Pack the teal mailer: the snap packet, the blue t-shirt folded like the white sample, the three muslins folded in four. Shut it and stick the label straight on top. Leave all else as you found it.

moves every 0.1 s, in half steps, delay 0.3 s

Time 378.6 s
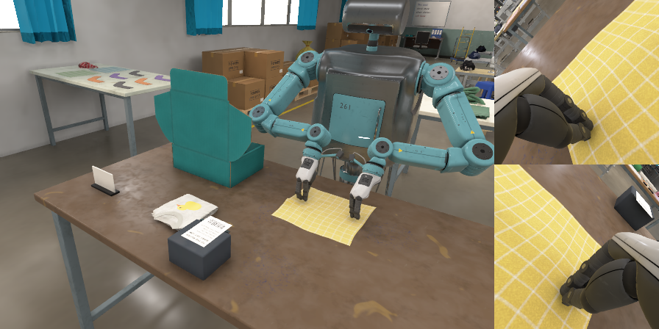C525 R553646504499600499443499418000t514542625i522547625m504547625e518600581 L590646479500600497557502582000t514457624i522452625m505453626e677598487

R497498495t501471501i500533502m499540502 L497498495t501535501i500465501m499462502
R497500495t501467500i500535500m501529500 L496500493t501532501i499470500m500472500
R497500495t500478499i498523498m501515497 L496500493t500522499i499479498m500484498
R498500497i499512499m501506498 L497500495i499490498m500493497
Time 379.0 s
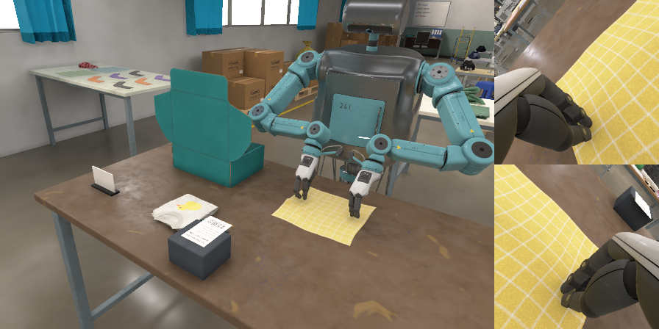C525 R552644504500600500443500418009t515535625i522556627m503562628e518599580 L589644478503600497557501582008t515464625i522442627m504439627e675597486

R499500496i499505499 L498500494m500495499
R498500494 L497500495
R497500495 L497500495
R495500496 L497498495
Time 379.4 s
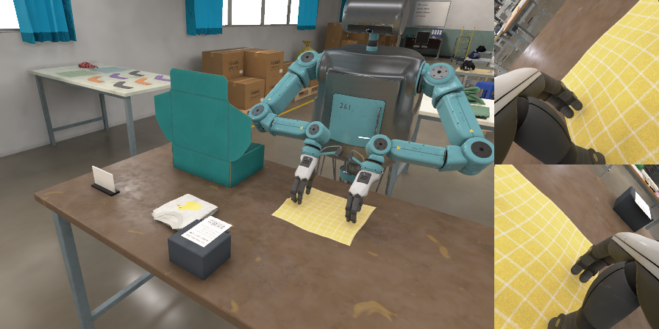C525 R552644503500600500443500418063t515508625i521586626m504585626e518598579 L589644477503600497557501582062t515492625i521415626m504415625e674596486

R497500495 L497498495
R497498495 L497500495
R497498495 L497502495
R497500495 L497500495
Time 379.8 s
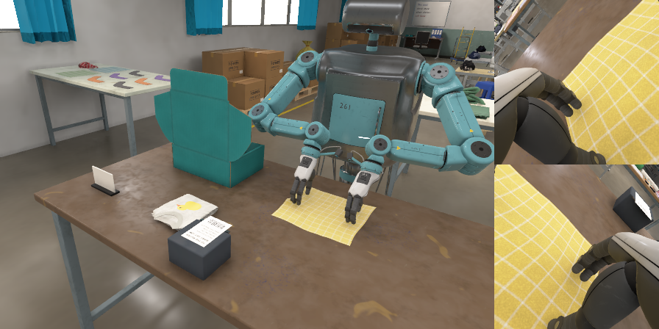C525 R551644502500600500443500418065t515507624i521587625m504586626e518598579 L588644476503600496557501582065t515493625i521413625m504413626e674596485

L497500495
R498500497 L497500495
R497500495 L497500495
R497500495 L497500495
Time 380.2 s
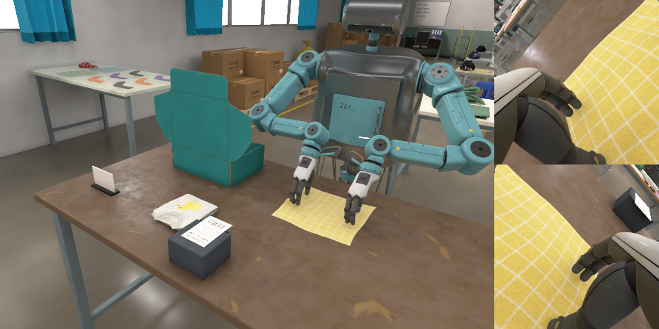C525 R550644501500600500443500418065t515507624i521587625m504586626e518598579 L587644475503600496557501582065t515493625i521413625m504413626e673596485

R497500495 L498500497
R498500497 L498500497
R499504498 L498504497
R499508498e499496498 L499508498
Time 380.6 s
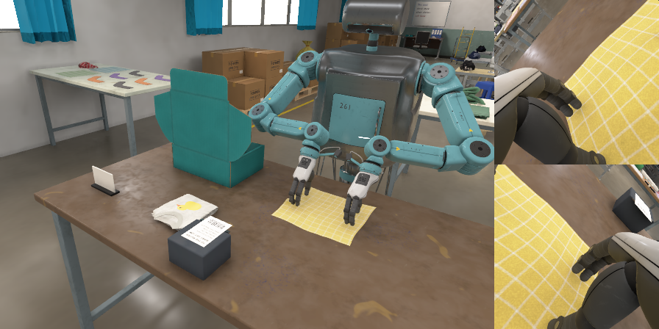C525 R550644500500600500443500418065t515507624i521587625m504586626e518598578 L587644474503600497557501582065t515493625i521413625m504413626e673596485

R500510500 L500510500
R500510500 L500510500
R501510502 L500508500
R500506500 L500506500
